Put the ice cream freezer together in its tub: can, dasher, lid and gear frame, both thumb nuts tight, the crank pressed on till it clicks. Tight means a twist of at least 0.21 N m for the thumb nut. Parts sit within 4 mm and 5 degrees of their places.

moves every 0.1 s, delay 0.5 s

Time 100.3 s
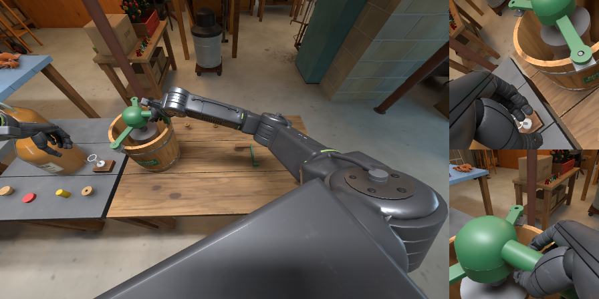C556 R428605357437575481471499596000t513538601i517550603m503536601r489544602l477544591e536589328 L377595317503597477500477403022t513479605i518444606m504443606r489443603l477441592e375538229

hold
hold
R501498499500500500500t500514493i500486494m501499499
Rt500503499i500496499m500499500
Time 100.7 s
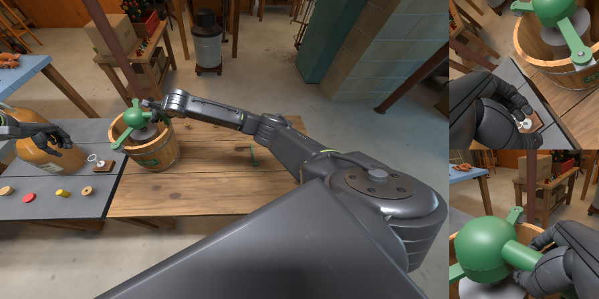C556 R428605357437575481471500596000t513539601i517550603m503536601r489544602l477544591e536588328 L377596317503597477500477403022t513479605i518444606m504443606r489443603l477441592e376538229

Rt500499500i500501500m500501500r500501500l500501500
Rt500499500i500501500m499502500r500502500l500502500
R502496499500500502500t500499500i501500500m499503500r500503500l500503500
Rt499500499i501498499m499504500r500503500l500503500
R503497499t499494501i501504500m498511502r500509500l499508500
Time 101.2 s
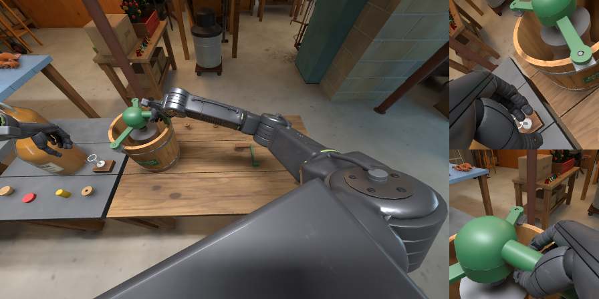C556 R428605357437576481471500596000t513538601i517550603m504536601r489544602l477544591e536588328 L377595316503597477500477403022t513479605i518444606m504443606r489443603l477441592e375538229

Rt499484501i501512500m498519503r500517500l499516501
Rt500475501i502519500m499523504r500516500l499518502
Rt501478501i502520499m501520502r500515500l500514501
Rt501489500i501509499m502514501l502508500
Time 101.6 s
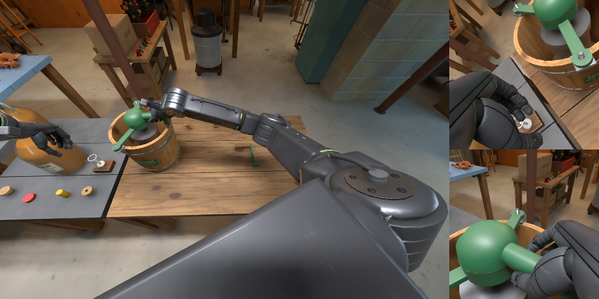C556 R428605357437576481471500596001t513534602i516556605m503538601r489546602l477546591e536588328 L377596317503597477500477403022t513479605i518444606m504443606r489443603l477441592e376538229

Rt500498500i500498500m502508500r501505500l501506499
Ri499493501
Ri499494501
Ri500495500l500501500
